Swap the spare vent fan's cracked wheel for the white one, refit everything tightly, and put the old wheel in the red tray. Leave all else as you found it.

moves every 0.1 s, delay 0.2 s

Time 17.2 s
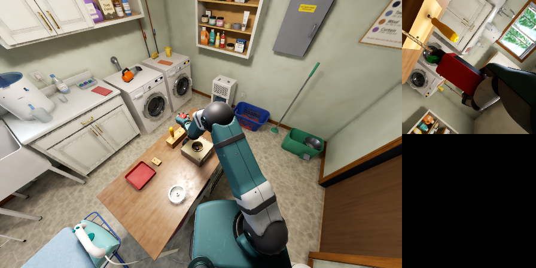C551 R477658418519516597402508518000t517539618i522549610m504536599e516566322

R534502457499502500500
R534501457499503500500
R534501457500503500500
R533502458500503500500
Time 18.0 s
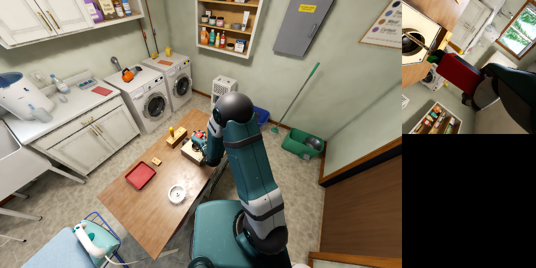C551 R504659381524516596403507524000t517539618i522549610m504536599e522557317

hold
R502500499
hold
hold
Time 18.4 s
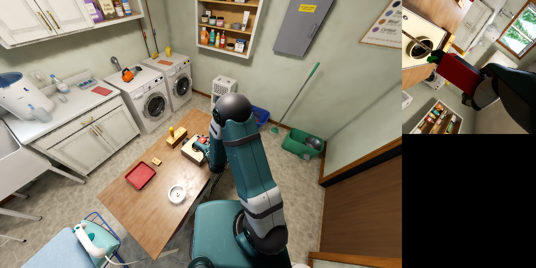C551 R506662378526516595403507525000t517539618i522549610m504536599e522559318

hold
R501499495499500502500
R503497490499501504500
R503496489499501504500
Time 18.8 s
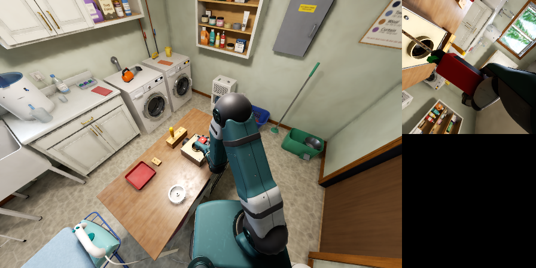C551 R507662377526516595403506525000t517538618i522549610m504536599e522559318

R503498491499501503500
R502499495499500502500
hold
R500499500
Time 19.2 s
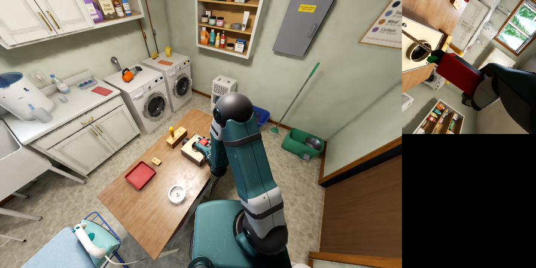C551 R508661374526519595403502526000t517538618i522549610m504536599e523558318

hold
R499500500
R496503504
R491506508500499500500
R488507509499498500500
R487508509
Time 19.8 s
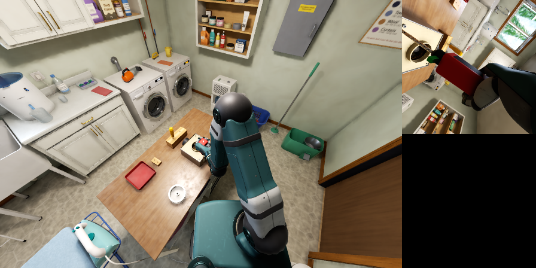C551 R507662375525518595403502525000t517538618i522549610m504536599e521560319

R488507508499498501500
R490506507
R494503504500499500500
hold
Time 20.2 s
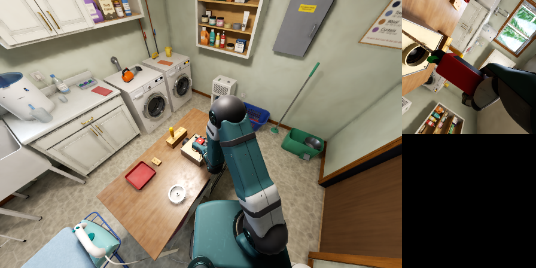C551 R502666379523519596403502523000t517538618i522549610m504536599e519563321

hold
hold
hold
R499501499
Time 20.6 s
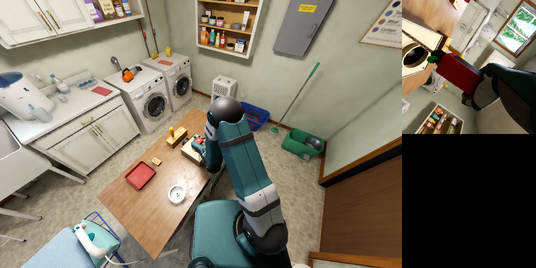C551 R501666380522518596403502522000t517538618i522549610m504536599e519564321

R500502499
R500502499
R500502500
R500502500
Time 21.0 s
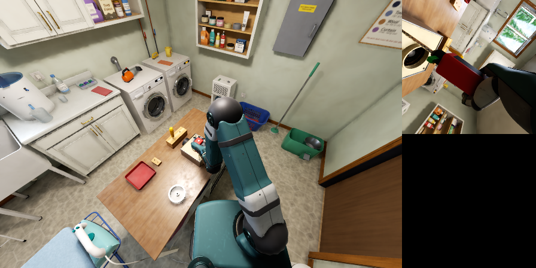C551 R500667380522519596402502522000t517538618i522549610m504536599e518564321

R500502499
hold
hold
R500500500
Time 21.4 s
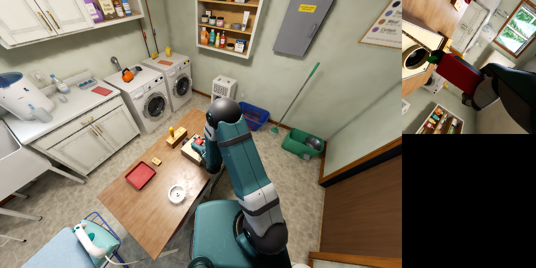C551 R500668380522519596402502522000t516539618i522549610m504536599e518565322

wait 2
R500502500
R500504499
R500506499
R500507500
R500507500
R500508500
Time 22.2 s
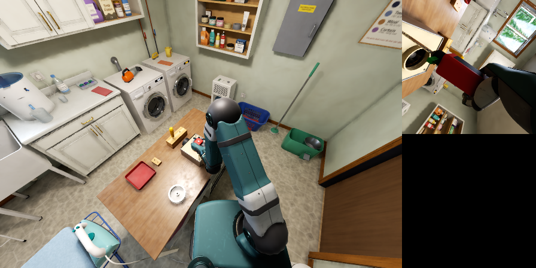C551 R500669380522519596402501522000t515539618i522548610m504536599e518566323

hold
hold
hold
hold
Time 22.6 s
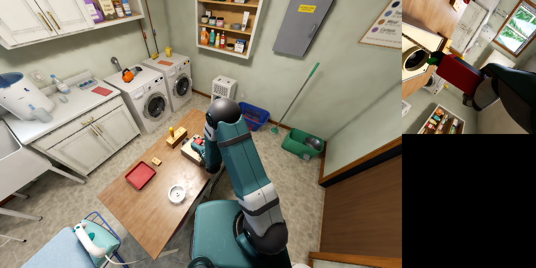C551 R500669380522520595402501522000t514539617i522548610m504536599e518565323

hold
R501507499
hold
hold
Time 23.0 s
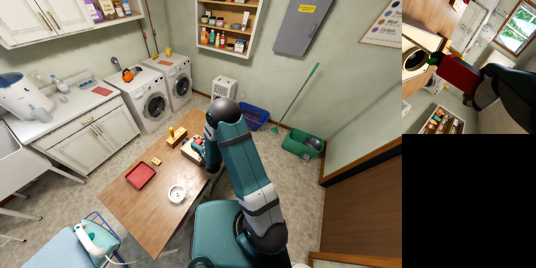C551 R500669380522520595402501522000t514539617i522548610m504536599e518565322

hold
hold
R501508500
hold
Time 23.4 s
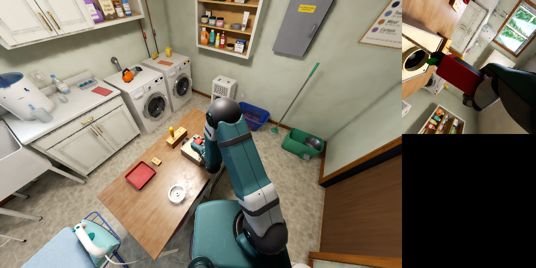C551 R500668380522520595402501522000t514539617i522548610m504536599e518565322

hold
R501507500
R501506500
hold
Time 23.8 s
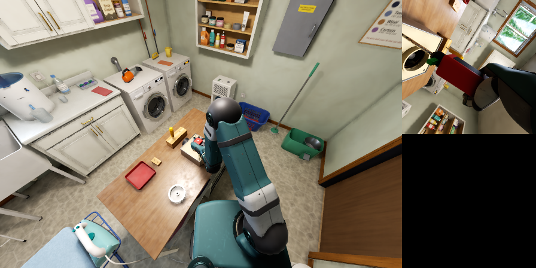C551 R500668380522521595402501522000t514539617i522548610m504536599e518565322

hold
hold
hold
hold
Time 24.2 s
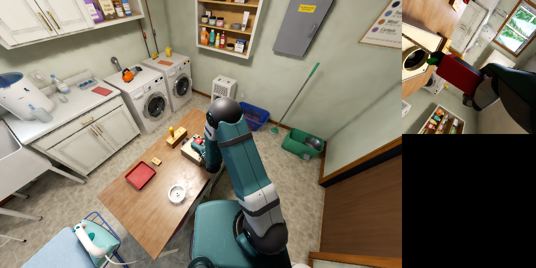C551 R500668380522520595402501522000t514539617i522548610m504536599e518564322

hold
hold
hold
hold
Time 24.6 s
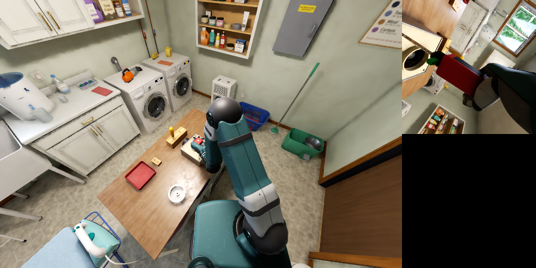C551 R500668380522520595402501522000t514539617i522548610m504536599e518564322

hold
hold
hold
hold
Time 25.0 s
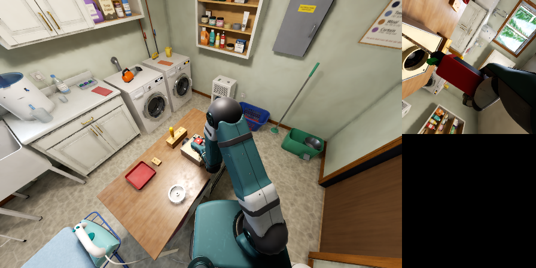C551 R500668380522520595402501522000t514539617i522548610m504536599e518564322

hold
hold
hold
R501505500
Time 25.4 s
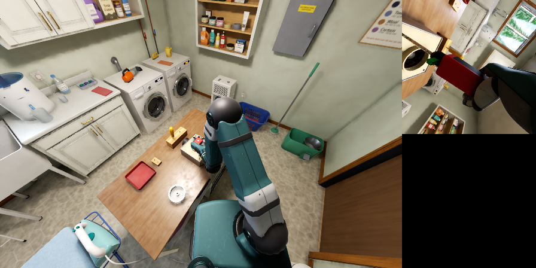C551 R500668380522520595402501522000t514539617i522548610m504536599e518564322

R501502500
R501500500
R501497500
R501495499
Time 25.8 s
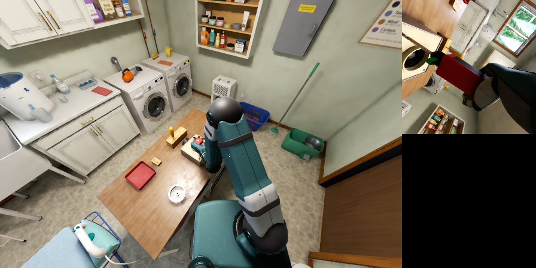C551 R500667380522520595402501522000t515539618i522548610m504536599e518564321

R500492499
R500488500
R500486500
R500490500
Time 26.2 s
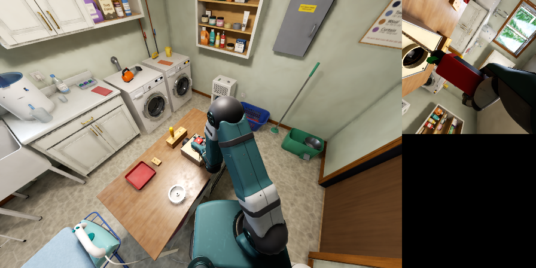C551 R500665379522519596402502522000t515539618i522548610m504536599e519561319

hold
hold
hold
hold
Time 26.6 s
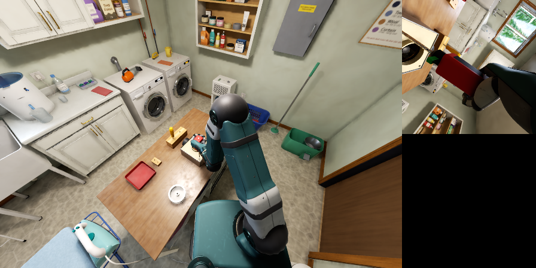C551 R500662380522519596402502522000t515539618i522548610m504536599e520559317

R499493507
R497487517499501500500
R495490530499502500500
R493496541500502501500
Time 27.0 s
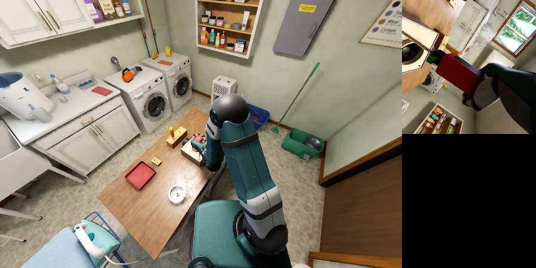C551 R500660382522519596403502522000t515539618i522548610m504536599e521557316

R491499547500502501500
R490499549499502501500
R490499548499502501500
R491499546
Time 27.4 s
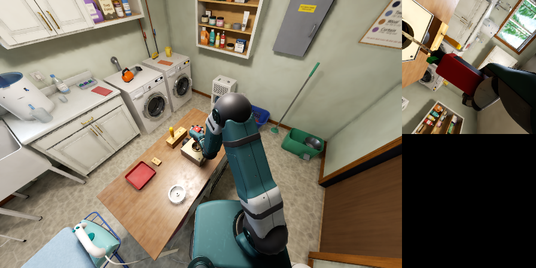C551 R497658400525518595403501526000t515539618i522548610m504536599e522561319

R490501545499501500500
R491505540499501501500
R493510527
R496513513
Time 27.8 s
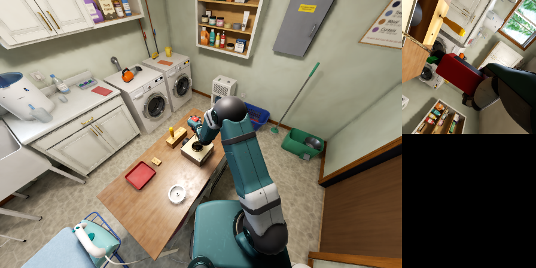C551 R493659421528519594404501528000t515539618i522548610m504536599e521568325

R498509504500500500500
hold
hold
hold
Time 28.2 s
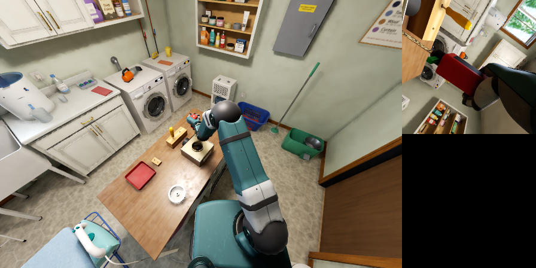C551 R492663427528519594404500529000t515539618i522548610m504536599e521573328

hold
hold
R501503505
R503507511499501500500
R504508513499501500500
